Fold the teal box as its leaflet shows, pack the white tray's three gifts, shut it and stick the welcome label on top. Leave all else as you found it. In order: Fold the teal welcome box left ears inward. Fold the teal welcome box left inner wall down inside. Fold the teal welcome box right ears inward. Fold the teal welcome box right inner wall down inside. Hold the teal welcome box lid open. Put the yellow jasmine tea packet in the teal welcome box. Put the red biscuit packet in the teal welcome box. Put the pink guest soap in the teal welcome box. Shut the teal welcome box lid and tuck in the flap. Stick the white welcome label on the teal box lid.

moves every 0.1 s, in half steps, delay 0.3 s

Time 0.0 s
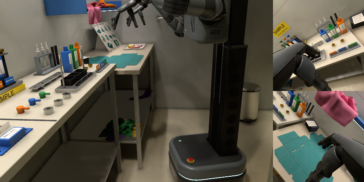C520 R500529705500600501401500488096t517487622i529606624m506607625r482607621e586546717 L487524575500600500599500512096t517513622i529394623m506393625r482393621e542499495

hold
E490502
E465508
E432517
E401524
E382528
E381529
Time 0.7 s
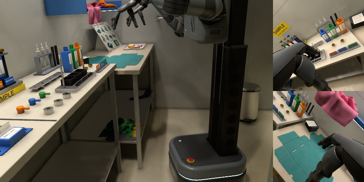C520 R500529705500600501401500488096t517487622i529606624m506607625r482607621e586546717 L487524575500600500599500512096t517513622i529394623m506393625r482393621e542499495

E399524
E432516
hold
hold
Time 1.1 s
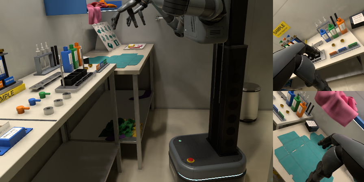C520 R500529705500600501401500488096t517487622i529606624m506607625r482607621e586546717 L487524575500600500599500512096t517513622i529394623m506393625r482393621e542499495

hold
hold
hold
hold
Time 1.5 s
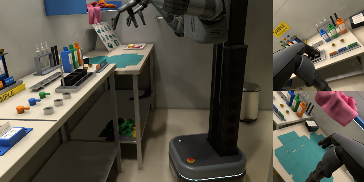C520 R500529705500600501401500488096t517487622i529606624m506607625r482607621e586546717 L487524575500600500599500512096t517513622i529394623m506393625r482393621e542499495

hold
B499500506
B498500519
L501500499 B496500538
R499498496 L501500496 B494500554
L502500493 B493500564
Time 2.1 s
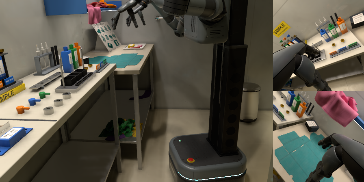C520 R499530704500600501401500487096t517487622i529606624m506607625r482607621e586546717 L488525574501600500599500513096t517513622i529394623m506393625r482393621e542499494

R501498494 B492500568
B492499568
B493500562
B494500551
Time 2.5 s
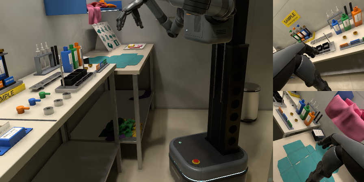C520 R486529685500600501404500471096t517487622i529606624m506607625r482607621e572546713 L496525555501600500596500529096t517513622i529394623m506393625r482393621e560499486

R499500503 B495500536
B497500520
R502500504 L499498503
R500500504 L498500505 B500500500
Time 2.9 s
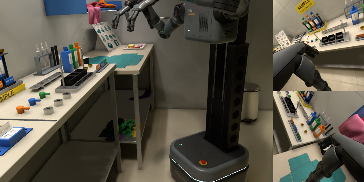C520 R476529662499600501411500455096t517487622i529606623m506607625r482607621e555546705 L509525536500600500589500545096t517513622i529394623m506393625r482393621e586499479

R499502503 L497500503 B500500501
B500500504
B500500506
B499500509
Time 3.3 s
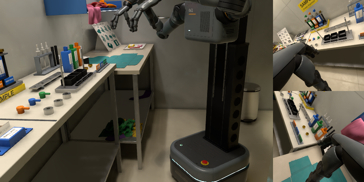C520 R475529660499600501412500453096t517487622i529606623m506607625r482607621e552546703 L511525535500600500588500547096t517513622i529394623m506393625r482393621e591499479

B499500510
B499500511
B499500512
B498500513
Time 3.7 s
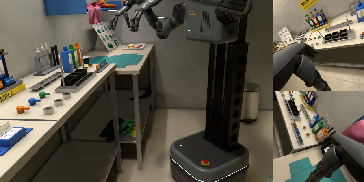C520 R475529658499600501413500451096t517487622i529606623m506607625r482607621e551546702 L512524532500600500587500549096t517513622i529394623m506393625r482393621e592499478

B498500514
B498500514
B498500515
B498500516
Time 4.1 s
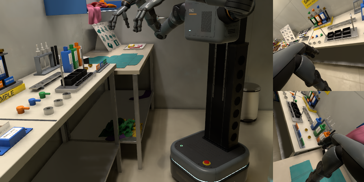C520 R473530653499600501414500448096t517487622i529606623m506607625r482607621e547546700 L515524529501600500585499552096t517513622i529394623m506393625r482393621e597499478

B498500517
B498500518
B498500518
B498500517
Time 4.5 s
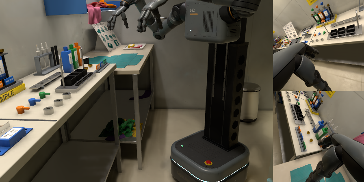C520 R472530646499600501417500444096t517487622i529606623m506607625r482607621e544546697 L520524525500600500583500556096t517513622i529394623m506393625r482393621e604499478

B498500517
B498500517
B498500518
B498500517
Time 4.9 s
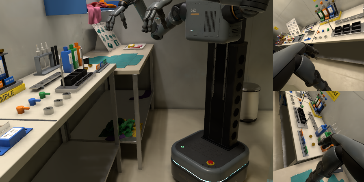C520 R471529639499600501420500440096t517487622i529606623m506607625r482607621e540546693 L525524520500600500580500560096t517513622i529394623m506393625r482393621e611499478

B498500517
B498500516
B498500516
B499500514
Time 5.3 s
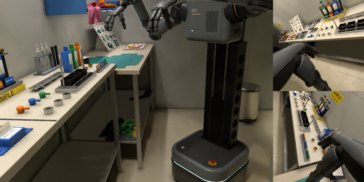C520 R470529632499600501423500436096t517487622i529606623m506607625r482607621e536546689 L530524516500600500576500565096t517513622i529394623m506393625r482393621e619499478

B499500513
B498500512
B498500511
B499500510
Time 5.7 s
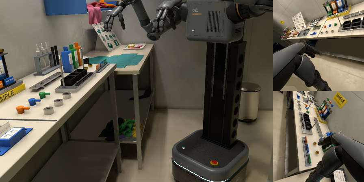C520 R469529625499600501426500432096t517487622i529606623m506607625r482607621e532546686 L535524512500600500573500568096t517513622i529394623m506393625r482393621e625499478

B499500509
B499500507
B500500505
B500500504
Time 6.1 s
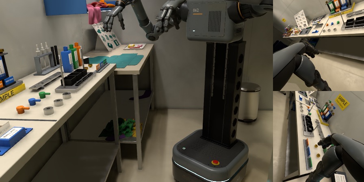C520 R469529621499600501429500430096t517487622i529606623m506607625r482607621e530546683 L538524510500600500571500570096t517513622i529394623m506393625r482393621e630499479

hold
B500500501
hold
hold
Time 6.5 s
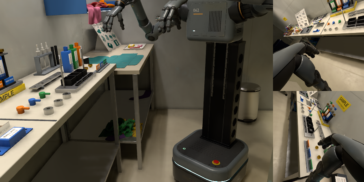C520 R469530618499600501430500429096t517487622i529606623m506607625r482607621e529546682 L540524509500600500570500571096t517513622i529394623m506393625r482393621e632499479

hold
hold
hold
hold
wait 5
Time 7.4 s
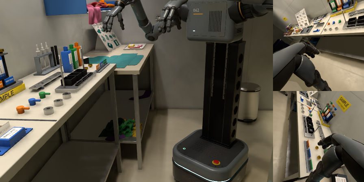C520 R469529618499600501430500429096t517487622i529606623m506607625r482607621e529546682 L540524509500600500570500572096t517513622i529394623m506393625r482393621e632499479

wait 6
E502501
E516502
E544503
E578505
E607507
E622508
E619508
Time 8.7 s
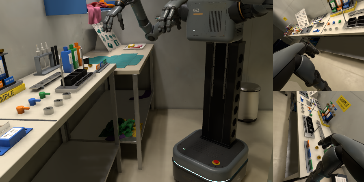C520 R469529618499600501430500429096t517487622i529606623m506607625r482607621e529546682 L540524509500600500570500572096t517513622i529394623m506393625r482393621e632499479

E599507
E565505
hold
hold
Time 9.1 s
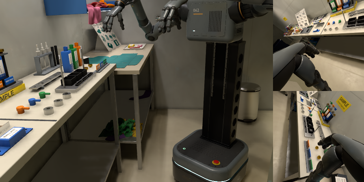C520 R469529618499600501430500429096t517487622i529606623m506607625r482607621e529546682 L540524509500600500570500572096t517513622i529394623m506393625r482393621e632499479

hold
hold
hold
hold
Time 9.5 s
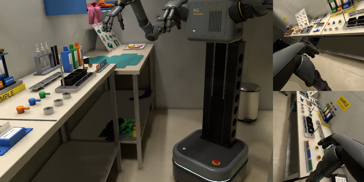C520 R469529618499600501430500429096t517487622i529606623m506607625r482607621e529546682 L540524509500600500570500572096t517513622i529394623m506393625r482393621e632499479

hold
R500508500e500508500 L500508500e500508500
R500522500e500522500 L500522500e500522500
R500538500e500536500 L500538500e500536500
R500548500e503546500 L500548500e500546500
R500552500e506548499 L500552500e501548498
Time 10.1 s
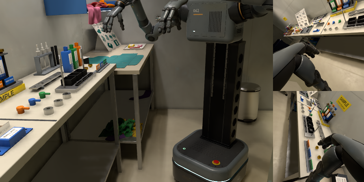C520 R469531618499600501430500429096t517487622i529606623m506607625r482607621e529547682 L540526509500600500570500572096t517513622i529394623m506393625r482393621e632499479

R500544500e504542501 L500544500e500542500
R500536500e499536502 L500538500e500538500
R500530500e493534500 L500530500e500536500
R500518500e491524498 L501518498e499524502
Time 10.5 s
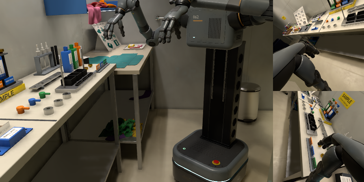C520 R469541618499600501430500429096t517487622i529606623m506607625r482607621e530556682 L540536509500600500570500571096t517513622i529394623m506393625r482393621e632509479

R500504500
L502498501
hold
hold
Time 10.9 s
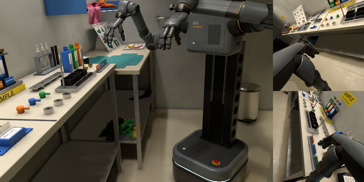C520 R469547618499600501430500429096t517487622i529606623m506607625r482607621e529563682 L540542509500600500570499572096t517513622i529394623m506393625r482393621e632516479

hold
Lt509495502i500496498m500499500
Lt540471501i502485493m500489498r500496499
Lt559440486i503476486m500478494r499485494
Lt549416465i503470479m500466486r498477488
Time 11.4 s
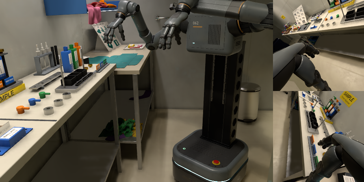C520 R469546618499600501430500429096t517487622i529606623m506607625r482607621e529563682 L540541509500600500570500572096t517513622i529394623m506393625r482393621e632516479

Lt507412453i503474477m500471485r497474484
Lt484440465i502486486m500481487
Li501493492m500489490r499488490
Lt488491496m500493493r499492492
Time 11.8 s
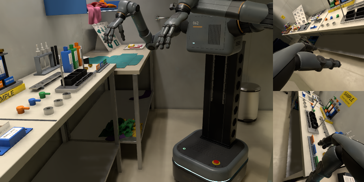C520 R469546618499600501430500429096t517487622i529606623m506607625r482607621e529563682 L540541509500600500570500572071t578459610i531372612m506370619r481379616e632516479

Lt493495498
Rt509505502i500504498m500501500
Rt540529501i502515493m500511498r500505499
Rt559560486i503524486m500523494r499515494
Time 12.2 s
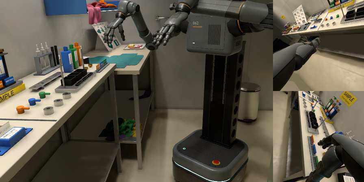C520 R469547618499600501430500429096t517487622i529606623m506607625r482607621e529563682 L540541509500600500570500572029t563400575i533360600m506349603r478359601e632516479

Rt549584465i503530479m500536483r498523488
Rt507588453i503526477m500533480r497526484
Rt484560465i502515486m500518487r498517488
Rm500507494r499510492
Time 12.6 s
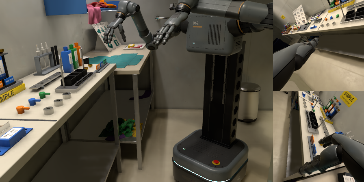C520 R469547618499600501430500429089t556513622i530618618m506618623r481613620e529563682 L540541509500600500570500572026t558397574i533360600m506347602r478356598e632516479

Rt488509496i500503496m500504496r499506493
Rt493505498r499506493
Ri500501498 E508499
Ri500500499 E528498
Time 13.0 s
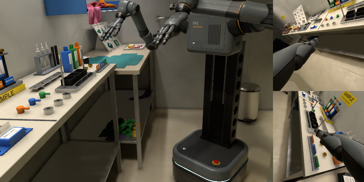C520 R469547618499600501430500429030t565599576i533642598m506649605r479638604e529563682 L540541509500600500570500572026t558397574i533360600m506347602r478356598e632516479

Rt500500499 E557496
Rt499500500 E588493
E616491
E639489
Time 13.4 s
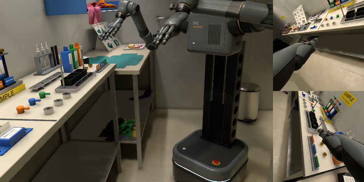C520 R469547618499600501430500429028t559603574i533643596m506652602r478644597e529563682 L540541509500600500570500572026t558397574i533360600m506347602r478356598e632516479

E655488
E663488
E663488
E654489
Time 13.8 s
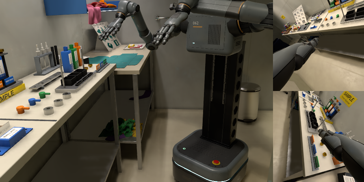C520 R469547618499600501430500429028t558603574i533642596m506652602r478644597e529563682 L540541509500600500570500572026t558397574i533360600m506347602r478356598e632516479

E638490
E615492
E586494
E553496
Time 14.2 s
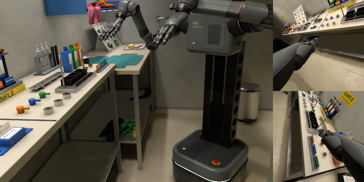C520 R469547618499600501430500429028t558603574i533642596m506652602r478644597e529563682 L540541509500600500570500572026t558397574i533360600m506347602r478356598e632516479

hold
hold
hold
hold
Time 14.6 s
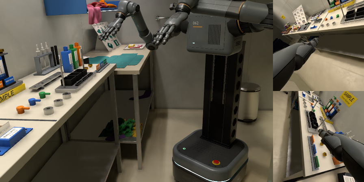C520 R469547618499600501430500429028t558603574i533642596m506652602r478644597e529563682 L540541509500600500570500572026t558397574i533360600m506347602r478356598e632516479

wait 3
E490501
E469502
E440504
E409507
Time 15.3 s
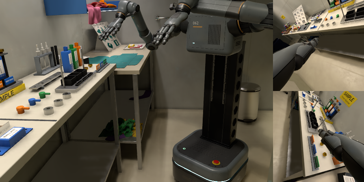C520 R469547618499600501430500429028t558603574i533642596m506652602r478644597e529563682 L540541509500600500570500572026t558397574i533360600m506347602r478356598e632516479

E382509
E360510
E345511
E337512
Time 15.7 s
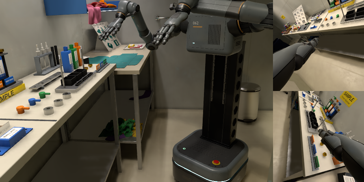C520 R469547618499600501430500429028t558603574i533642596m506652602r478644597e529563682 L540541509500600500570500572026t558397574i533360600m506347602r478356598e632516479

E338512
E347512
E365510
E389508
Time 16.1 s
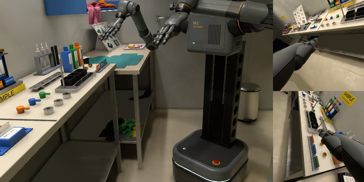C520 R469547618499600501430500429028t558603574i533642596m506652602r478644597e529563682 L540541509500600500570500572026t558397574i533360600m506347602r478356598e632516479

E418506
E451504
hold
hold
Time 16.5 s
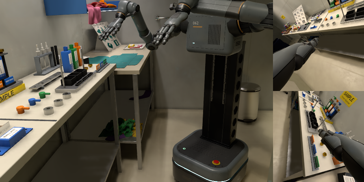C520 R469547618499600501430500429028t558603574i533642596m506652602r478644597e529563682 L540541509500600500570500572026t558397574i533360600m506347602r478356598e632516479

hold
hold
hold
hold
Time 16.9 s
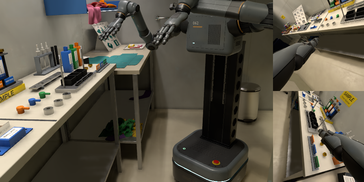C520 R469547618499600501430500429028t558603574i533642596m506652602r478644597e529563682 L540541509500600500570500572026t558397574i533360600m506347602r478356598e632516479

hold
B497500497
B491500491
B483500483
B475501475
R504498508 B468501469
